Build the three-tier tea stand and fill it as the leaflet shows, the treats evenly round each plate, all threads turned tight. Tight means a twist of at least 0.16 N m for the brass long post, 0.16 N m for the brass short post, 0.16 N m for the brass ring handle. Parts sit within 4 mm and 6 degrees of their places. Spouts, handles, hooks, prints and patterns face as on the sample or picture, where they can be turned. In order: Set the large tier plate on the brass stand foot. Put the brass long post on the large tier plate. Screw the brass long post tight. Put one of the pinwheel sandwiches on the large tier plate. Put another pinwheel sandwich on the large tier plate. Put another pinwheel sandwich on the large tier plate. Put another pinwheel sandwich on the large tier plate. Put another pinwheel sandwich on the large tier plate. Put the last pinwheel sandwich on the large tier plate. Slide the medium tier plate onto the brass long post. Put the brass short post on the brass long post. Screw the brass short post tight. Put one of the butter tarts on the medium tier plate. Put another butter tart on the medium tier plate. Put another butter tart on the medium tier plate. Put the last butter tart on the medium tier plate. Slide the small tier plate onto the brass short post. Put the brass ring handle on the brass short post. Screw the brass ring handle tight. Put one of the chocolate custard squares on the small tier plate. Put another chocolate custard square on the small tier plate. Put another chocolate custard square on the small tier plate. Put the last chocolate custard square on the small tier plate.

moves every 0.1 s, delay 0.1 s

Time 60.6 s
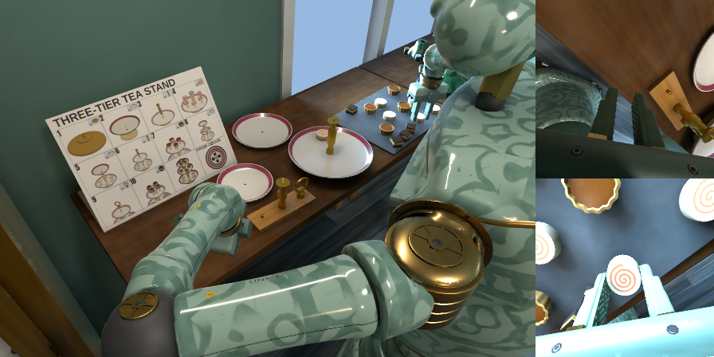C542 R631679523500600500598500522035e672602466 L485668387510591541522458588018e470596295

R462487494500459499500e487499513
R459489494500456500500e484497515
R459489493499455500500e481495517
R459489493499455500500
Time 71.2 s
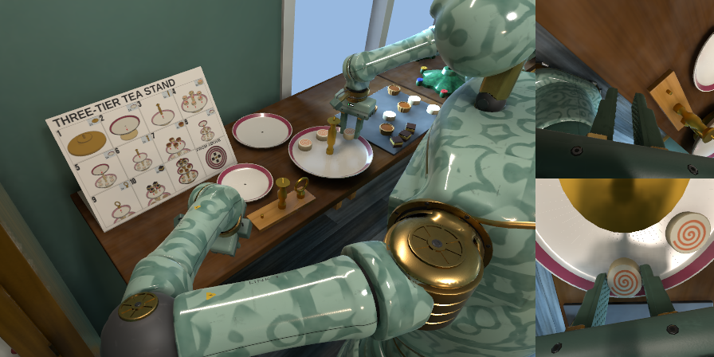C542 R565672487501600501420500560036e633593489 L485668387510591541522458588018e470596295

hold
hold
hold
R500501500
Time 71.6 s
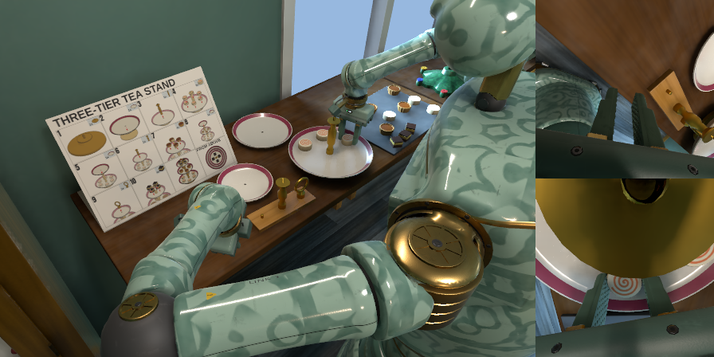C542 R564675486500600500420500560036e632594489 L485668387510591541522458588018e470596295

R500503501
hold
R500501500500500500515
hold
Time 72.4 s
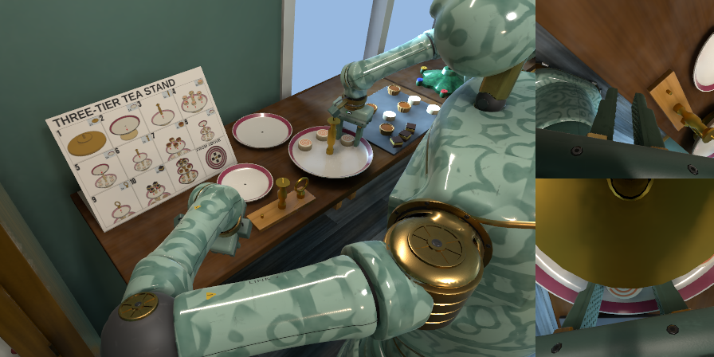C542 R564676487500600500420500560051e632595489 L485668387510591541522458588018e470596295

R501483501500499500500
R505482505500496500500
R512486512500492500500
R523494523500485500500
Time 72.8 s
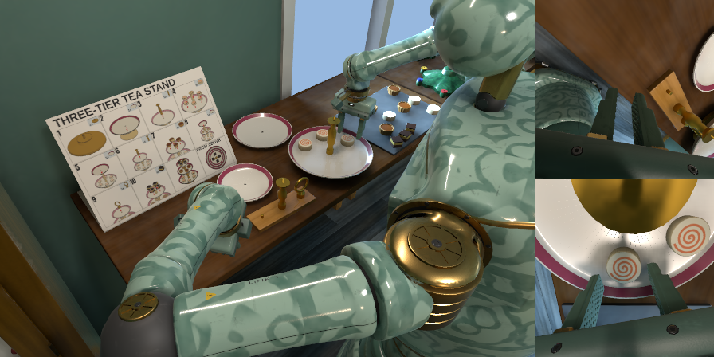C542 R566670488500600500417500556051e635594489 L485668387510591541522458588018e470596295

R532500532500479500500
R537503537500476500500
R539504538500474499500
R539503539500474499500
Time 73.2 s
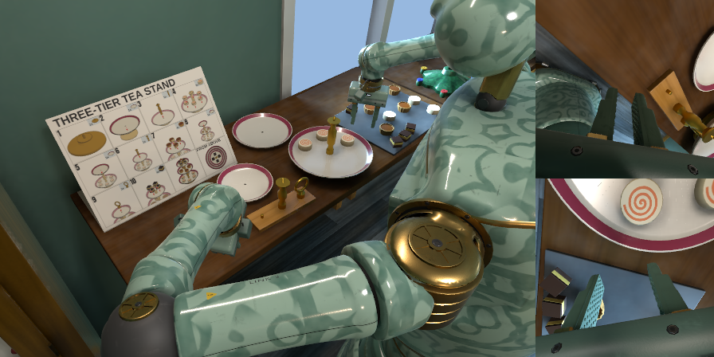C542 R580670502500600500404500528051e646595485 L485668387510591541522458588018e470596295

R538503538500474500500
R538503539500474500500
R538503539501474500500
R537503537501475500500
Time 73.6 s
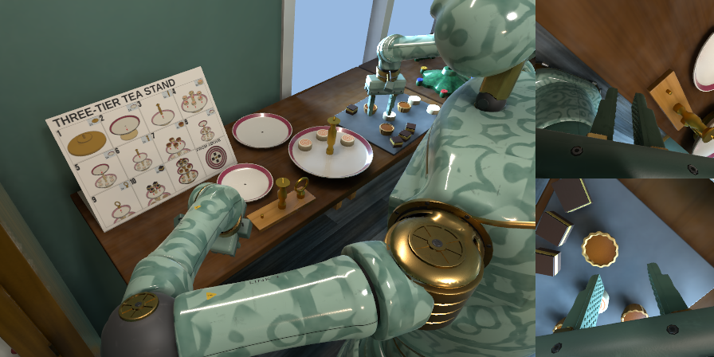C542 R596671519500600499401500490051e654597480 L485668387510591541522458588018e470596295

R533504533501477500500
R523509524501484500500
R513513513501491500500
R505509505500496500500
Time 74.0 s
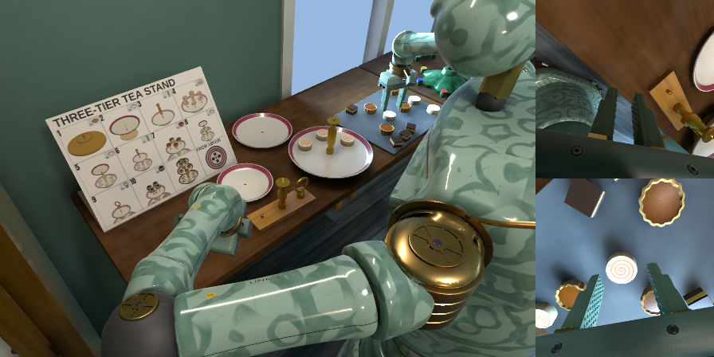C542 R609674531500600500407500463051e656597479 L485668387510591541522458588018e470596295

hold
hold
hold
hold
R499507500
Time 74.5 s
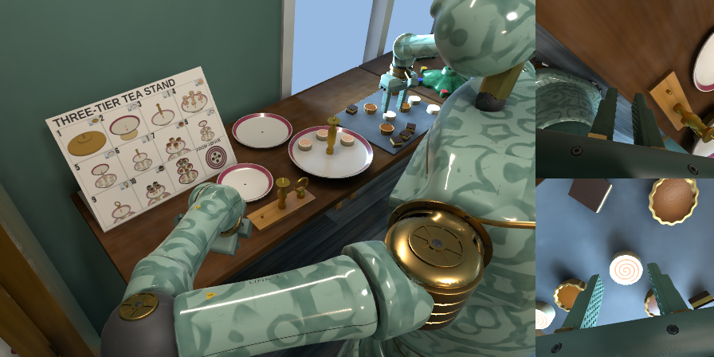C542 R610676532500600500408500461051e655597480 L485668387510591541522458588018e470596295

R498515500
R499517500
R500514500501500500497
R500508500
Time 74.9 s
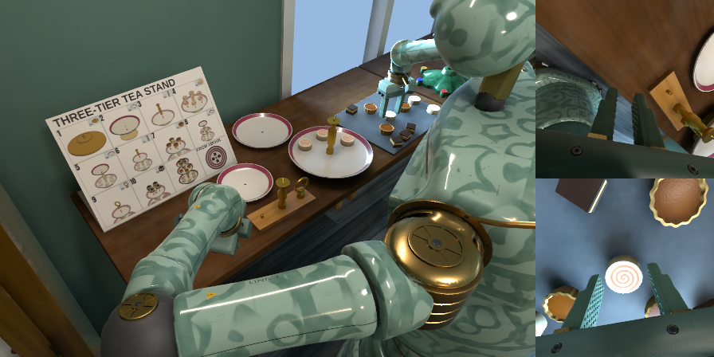C542 R609682532500600500408500461051e653597481 L485668387510591541522458588018e470596295

R500503500500499500497
hold
R500500499500500500497
hold
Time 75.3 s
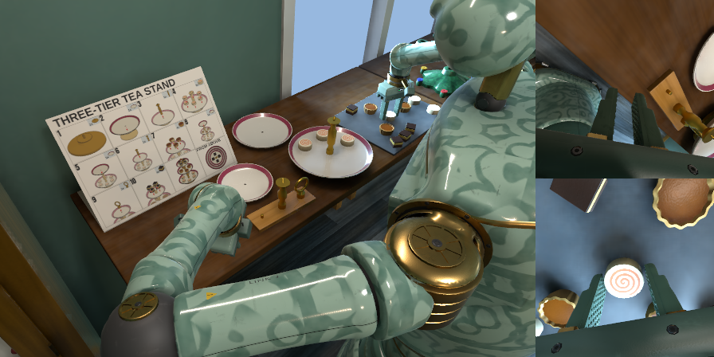C542 R609684532500600500408500460043e652598482 L485668387510591541522458588018e470596295

R501499500500500500497
hold
R500500500
hold
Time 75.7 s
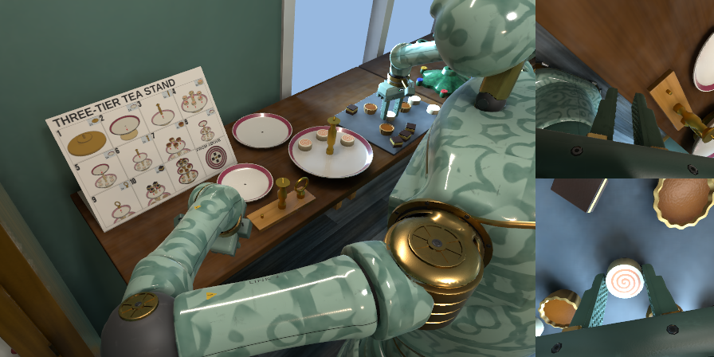C542 R609683532500600500408500460040e652598482 L485668387510591541522458588018e470596295

R500500499500500500497
R500500499500500500496
hold
hold
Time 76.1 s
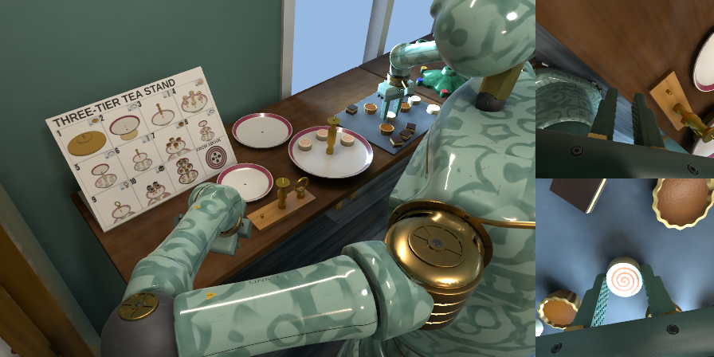C542 R609684532500600500408500460037e652598482 L485668387510591541522458588018e470596295

R499488498500503500500
R497477494500507500500
R490477484500518500500
R483483473500531500500
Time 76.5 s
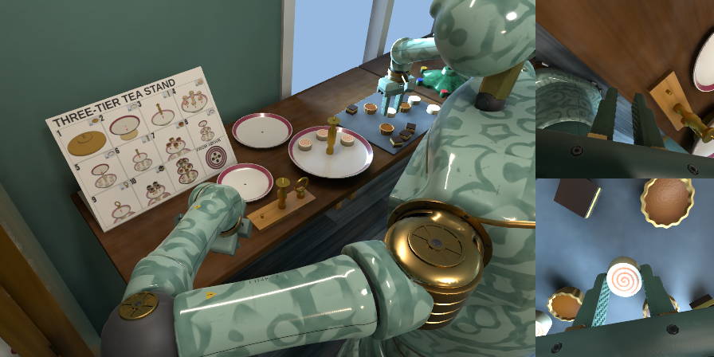C542 R608677530500600500405500468036e654597481 L485668387510591541522458588018e470596295

R479487467500539500500
R478488464500543500500
R477489462500544500500
R476491462499544500500
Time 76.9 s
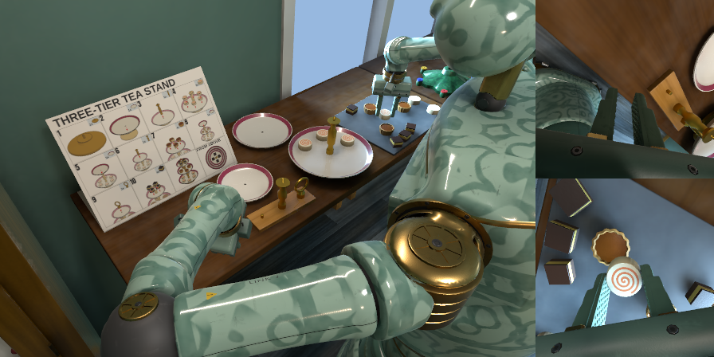C542 R598672516500600501403499526036e658596478 L485668387510591541522458588018e470596295

R476493462499544500500
R476495461499544500500
R476497461500544500500
R476499461500544500500
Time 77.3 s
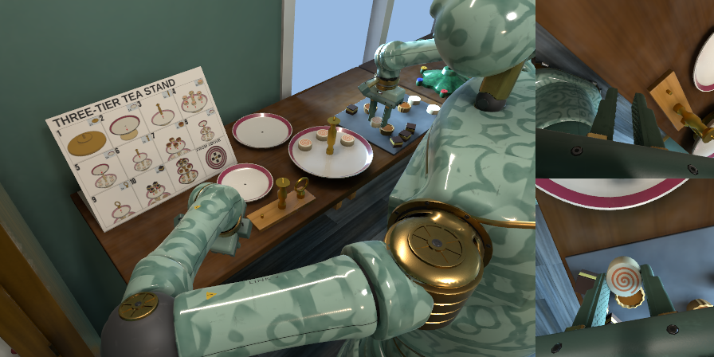C542 R588669499500600501439499579036e656596479 L485668387510591541522458588018e470596295

R476500462499544500500
R476500461499545500500
R476499461500545500500e476500512
R477500462500544500500e472498512
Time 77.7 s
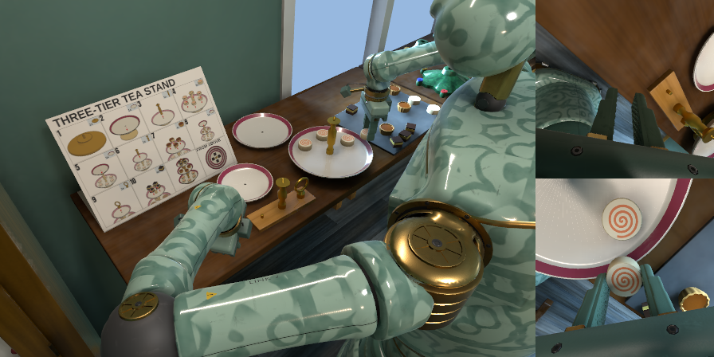C542 R577669483500600500500500600036e649597483 L485668387510591541522458588018e470596295

R478501464500542500500e470497512
R481505468499537500500
R487512479499524501500
R495517490499511501500
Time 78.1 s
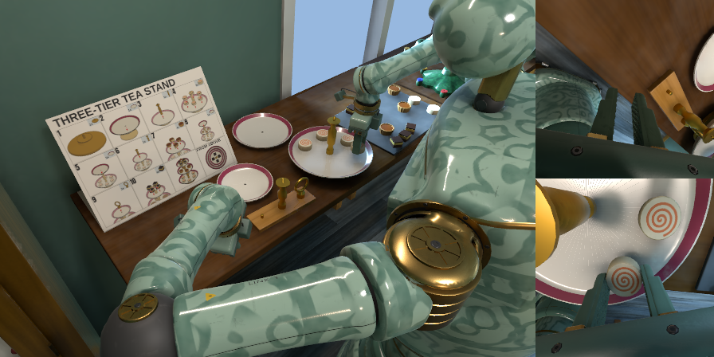C542 R568671469500600500554499584036e636596488 L485668387510591541522458588018e470597295

R500512497
R500504500500501500500
hold
hold
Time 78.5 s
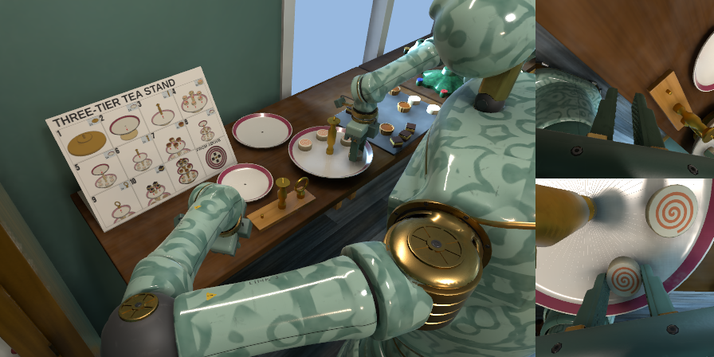C542 R567675467500600500559500581036e633598489 L485668387510591541522458588018e470597295

R502501500500505500500
R503502500500509500500
R502502500500507500500
R500501500500502500515
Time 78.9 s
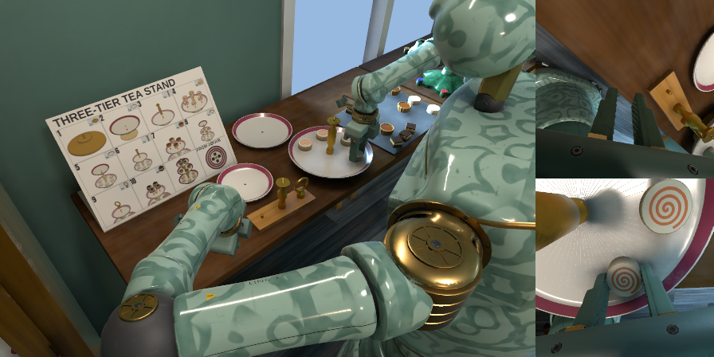C542 R568676467500600500565500576036e633598489 L485668387510591541522458588018e470597295

hold
hold
hold
R501498500
R501490500
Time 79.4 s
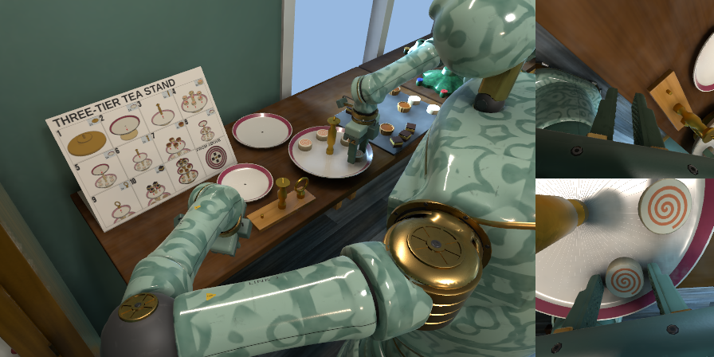C542 R568676467500600500566500575051e633598489 L485668387510591541522458588018e470597295

R501482500
R506482504500501500500
R513486511500502500500
R524493522500504500500
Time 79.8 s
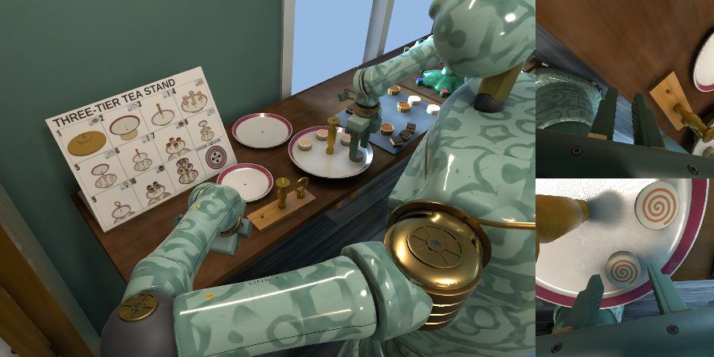C542 R569670468500600500566500575051e636596488 L485668387510591541522458588018e470597295

R533499531500505500500
R539502535500506500500
R541502537500506500500
R541502537501506500500
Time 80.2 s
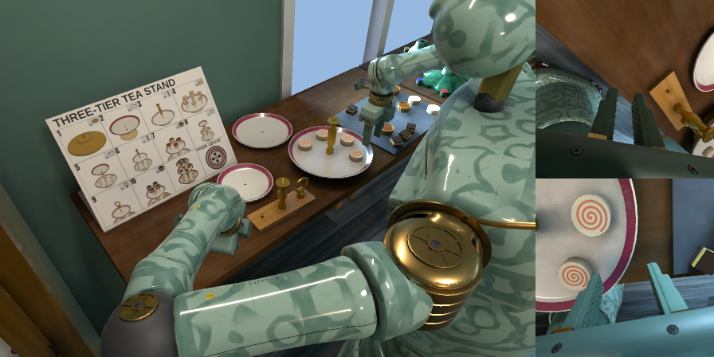C542 R582669480500600499571501570051e653597481 L485668387510591541522458588018e470597295

R540502537501506499500
R540502537500507499500
R540501537500507500500e520503484
R541502537501506500500e516504485
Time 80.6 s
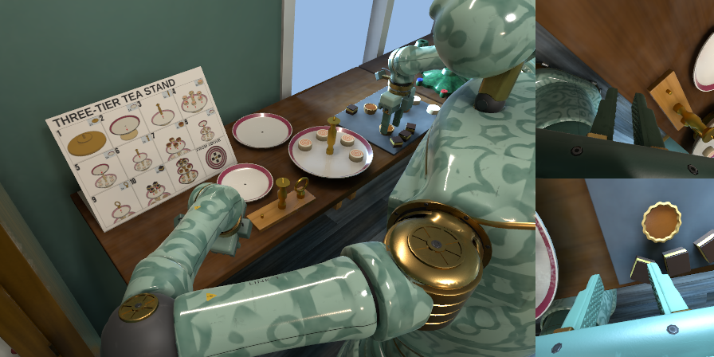C542 R599670496500600499578501563051e666597472 L485668387510591541522458588018e470597295

R541502537501506499500e510503490
R540502537501506499500e507502493
R539501538501506500500e504503496
R540502537500506500500e501502499
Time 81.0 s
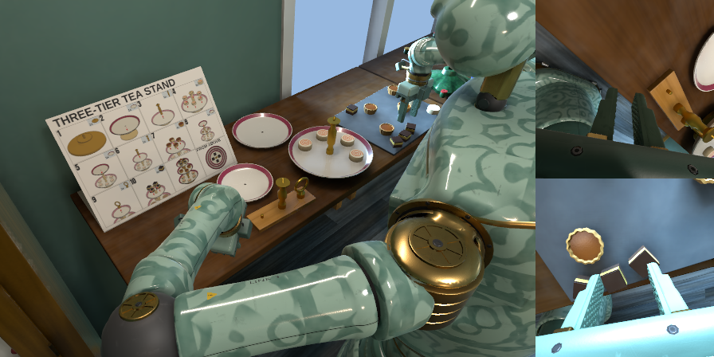C542 R617671512500600500583500556051e671598466 L485668387510591541522458588018e470596295

R541502537500506499500e498502502
R540502538501506499500
R539501538501506499500
R538501536501506499500
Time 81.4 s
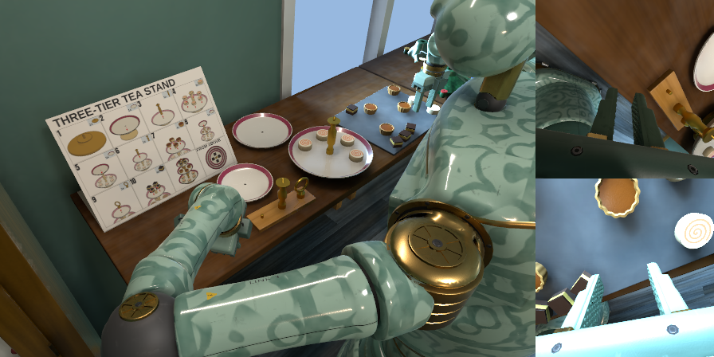C542 R635672528499600499588501548051e671599467 L485668387510591541522458588018e470596295

R534502533501505499500
R524508524501504499500
R513512514
R505509506
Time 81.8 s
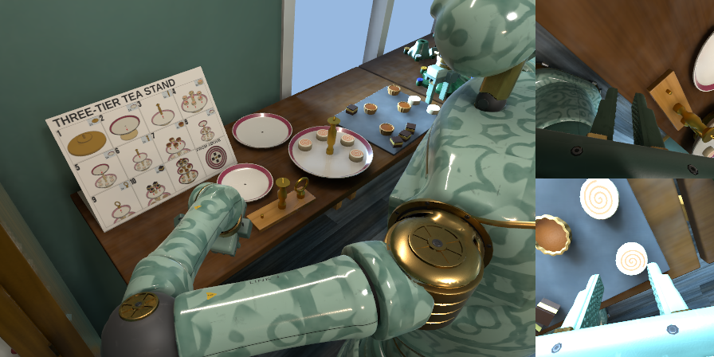C542 R650674541500600499591501541051e664598473 L485668387510591541522458588018e470596295

hold
hold
hold
R499507499
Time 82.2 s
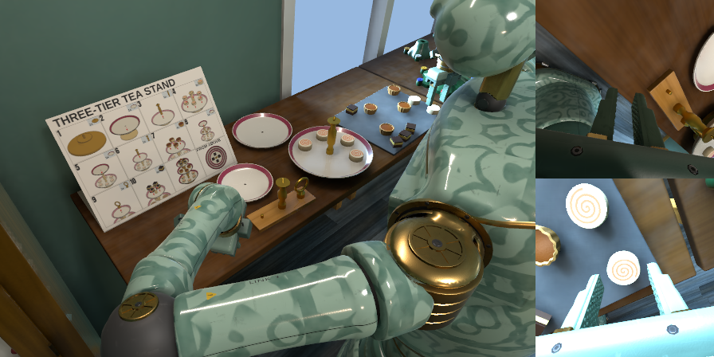C542 R651676542500600500591500541051e663598474 L485668387510591541522458588018e470596295

R499514498
R500516499
R500514500500500500497
R500509500
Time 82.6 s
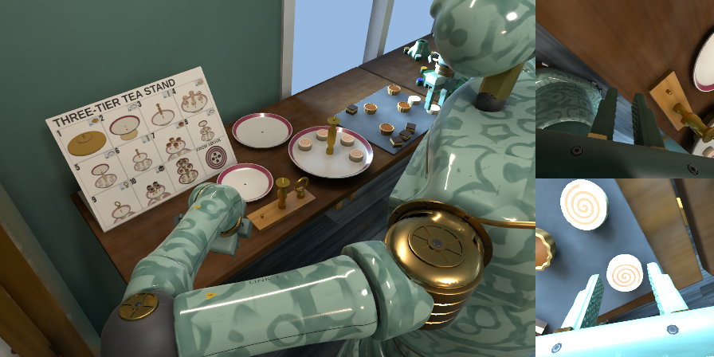C542 R651681542500600500591500541051e661599476 L485668387510591541522458588018e470596295

R500504499500500500497
hold
R500499500500500501497
R500499500
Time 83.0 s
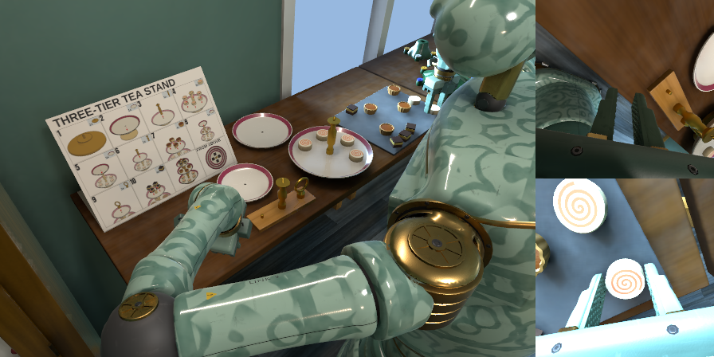C542 R651684542500600500591500541045e660599477 L485668387510591541522458588018e470596295

R500499500500500500497
hold
hold
hold
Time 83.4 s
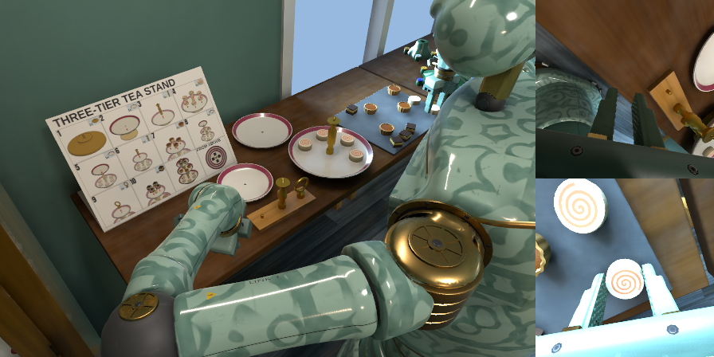C542 R651683542500600499591500540040e660599477 L485668387510591541522458588018e470596295

hold
R500500499501500500497
R500500499501500500496
hold
hold
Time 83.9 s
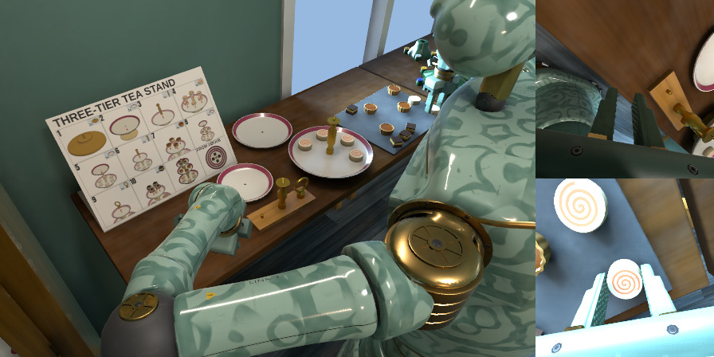C542 R651684542500600500591500540037e660599476 L485668387510591541522458588018e470596295

hold
R498488498
R495477493
R487477481499500500500
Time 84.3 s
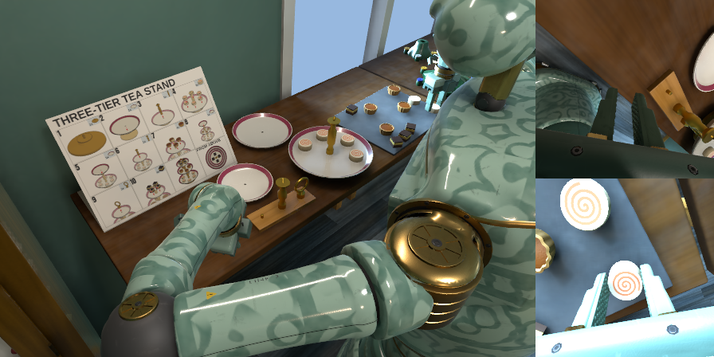C542 R650680541500600500591500541036e661598475 L485668387510591541522458588018e470596295

R478483469e524501479
R472486461500500500500e523501478
R469487457e521498478
R469488455e517497481
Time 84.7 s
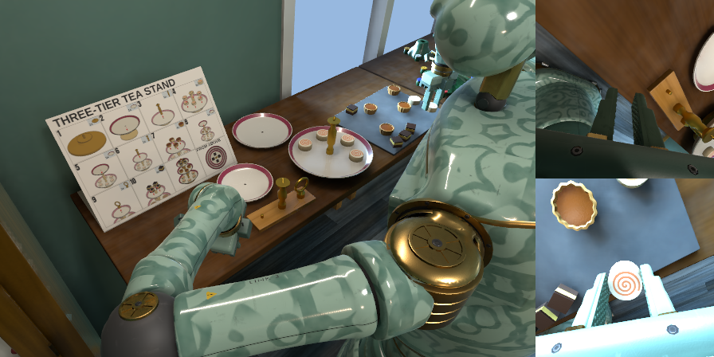C542 R640673528500600501591500540036e671598467 L485668387510591541522458588018e470596295

R468489455e512496486
R467489456e508496490
R467490456e505496494
R465491457e500496500
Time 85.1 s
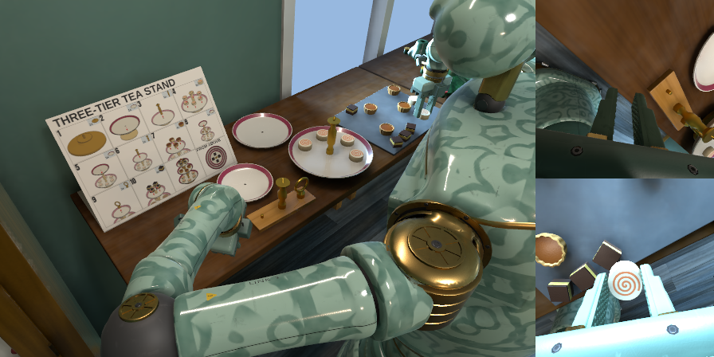C542 R626668509500600501591499540036e677597460 L485668387510591541522458588018e470597295

R462492459e496495506
R459496462e489497514
R456498465e482498521
R454500467e476500526
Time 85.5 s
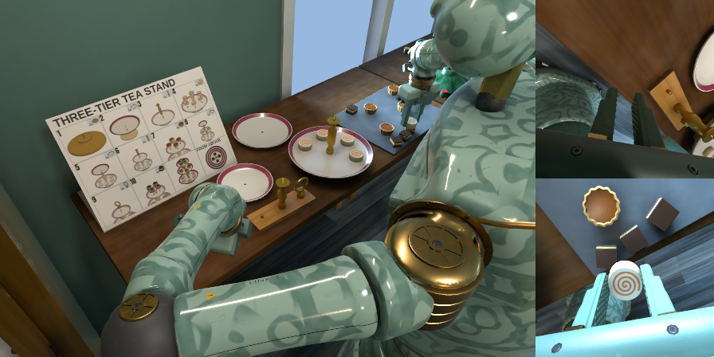C542 R609665493500600501591499540036e675595462 L485668387510591541522458588018e470596295

R454500467
R454500468
R455500468
R455500469
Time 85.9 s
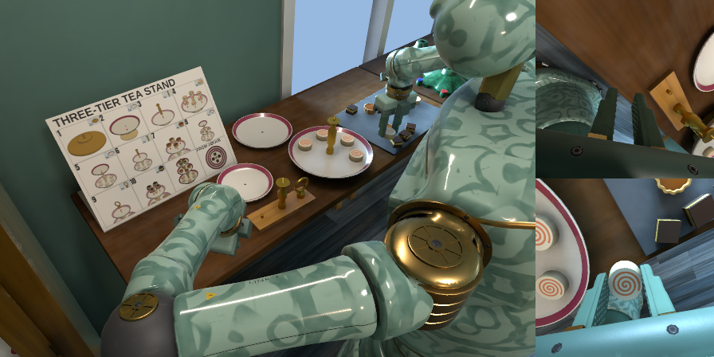C542 R589665480500600500591499540036e662595475 L485668387510591541522458588018e470596295

R454500469
R454499469
R455499469e442501519
R456500469
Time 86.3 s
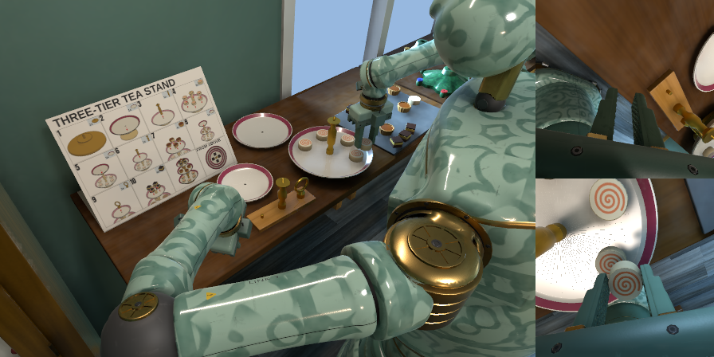C542 R569665467500600500591500540036e641598487 L485668387510591541522458588018e470596295

R458501471
R469509478
R481517487
R493522494
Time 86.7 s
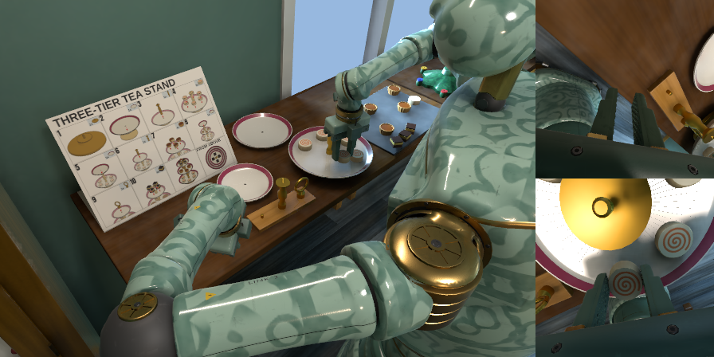C542 R553668456501600500591499540036e617599491 L484668387510591541522458588018e470596295

R499521498
R500512500
R500504500
R501500500
